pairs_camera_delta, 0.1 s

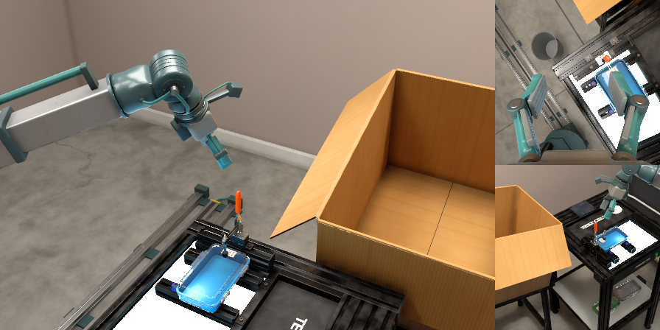R -66 -28 1146, 30 57 76, 50 59 -64, 72. Camera 911, 1 -83 -56

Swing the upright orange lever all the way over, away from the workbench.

position x=+17 y=+50 z=-21 rotation rx=+1.8 ry=-5.9 rz=-10.1 grip=-3
